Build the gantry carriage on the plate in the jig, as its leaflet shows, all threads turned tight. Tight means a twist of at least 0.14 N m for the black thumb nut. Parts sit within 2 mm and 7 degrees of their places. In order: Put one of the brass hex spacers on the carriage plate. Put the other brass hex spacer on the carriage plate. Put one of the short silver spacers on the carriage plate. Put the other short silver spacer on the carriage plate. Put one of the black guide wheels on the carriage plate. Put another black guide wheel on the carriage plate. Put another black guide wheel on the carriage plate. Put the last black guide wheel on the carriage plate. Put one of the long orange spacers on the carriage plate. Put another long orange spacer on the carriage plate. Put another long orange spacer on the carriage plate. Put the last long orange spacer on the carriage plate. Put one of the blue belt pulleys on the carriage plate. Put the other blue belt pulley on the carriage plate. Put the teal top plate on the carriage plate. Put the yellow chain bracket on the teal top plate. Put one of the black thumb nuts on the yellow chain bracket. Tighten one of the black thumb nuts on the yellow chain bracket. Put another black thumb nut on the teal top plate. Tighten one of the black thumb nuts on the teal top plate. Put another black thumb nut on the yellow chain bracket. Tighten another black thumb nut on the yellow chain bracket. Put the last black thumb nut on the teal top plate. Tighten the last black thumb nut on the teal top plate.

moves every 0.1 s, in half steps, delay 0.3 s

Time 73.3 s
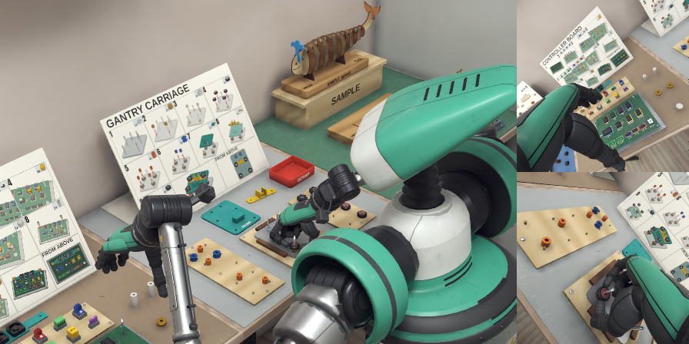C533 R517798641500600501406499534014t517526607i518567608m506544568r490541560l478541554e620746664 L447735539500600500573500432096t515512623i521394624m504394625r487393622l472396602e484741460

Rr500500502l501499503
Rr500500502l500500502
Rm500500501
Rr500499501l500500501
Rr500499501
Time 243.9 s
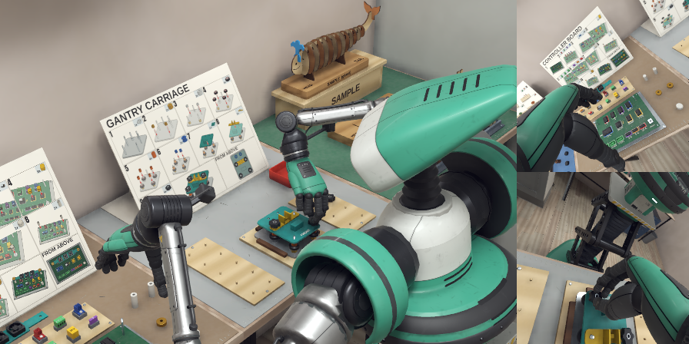C533 R528783653499600500541501409004t515537624i524555625m506555625r490540566l479539560e594722668 L447735538500600500573500432096t515512623i521394624m504394625r487393622l472396602e484741460

R502512504500618500500m500502501e607502489
R502512504500616500500i500503502
R503512502500606500500m501502501
R503514502502598501500
R502514501500590500500i500504501
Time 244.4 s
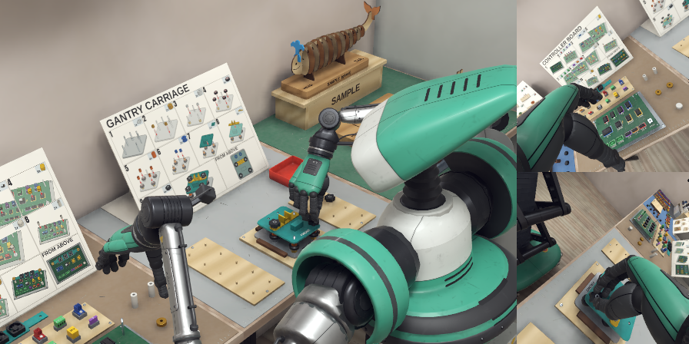C533 R528783653500600501442500419004t515537625i524555625m506556625r490540566l479539560e618721668 L447735538500600500573500432096t515512623i521394624m504394625r487393622l472396602e484741460

R502514501500584500500
R502514501500582500500m500501501
R503514502500584500500i500505501
R503514502498588499500
R502514501499592497500i501505502
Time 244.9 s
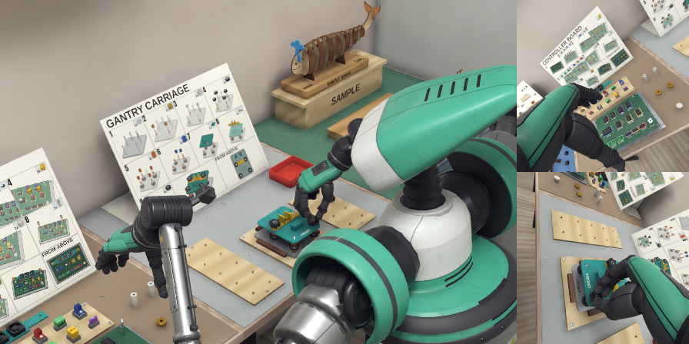C533 R529783653499600501400499490004t515537625i523555625m507557625r490540566l479539560e635722663 L447735538500600500573500432096t515512623i521394624m504394625r487393622l472396602e484741460

R500514500499600497500e433490526
R500514500499608497500e402482529
R500514500499612497500e377484525
R500514500499616497500m499501501e368494516
R500514500498618499500i501506502e371504504
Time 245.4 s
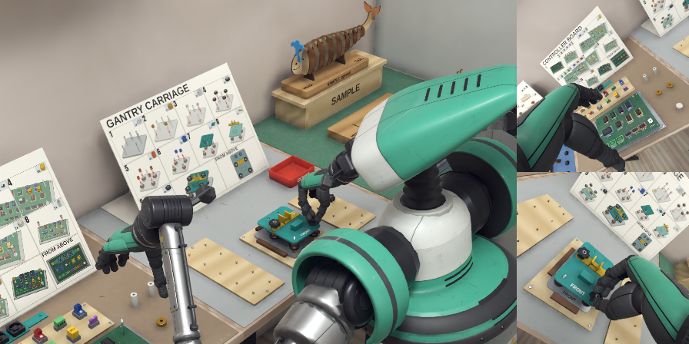C533 R528783652499600500428499569004t515537625i523555625m507557625r490540566l479539560e629721665 L447735538500600500573500432096t515512623i521394624m504394625r487393622l472396602e484741460

R501514498498618499500e383494493
R501514498498616496500i502507502e389468480
R501514498498614496500i502507502e404440471
R501506498499580497500m500501501e438446474
R501498498498530499500i502507501e477462485
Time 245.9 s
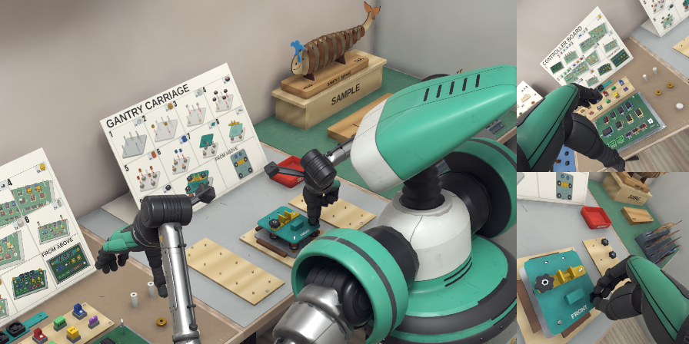C533 R528783652498600500527500596004t515537625i523555625m506557625r490540566l479539560e597718668 L447735538500600500573500432096t515512623i521394624m504394625r487393622l472396602e484741460

R502496501497470501500e512464493
R504496501500420500500m501500500
R506498499500396500500i499497500m501499500
R504498498500390500500i499495499m500499499
R503500499500390500500i499495499
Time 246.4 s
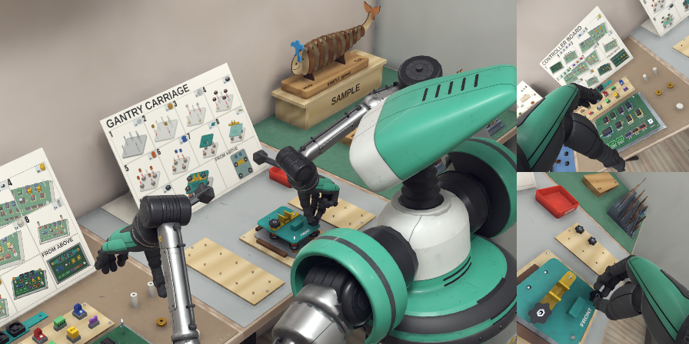C533 R528782652499600499551501586008t515537625i525562626m506558626r490540566l479539560e585705663 L447735539500600500573500432096t515512623i521394624m504394625r487393622l472396602e484741460

R502500501499390502500
R502500501499390502500e636556503
R502498501499390502500
R503498502499398502500
R503500502499406502500
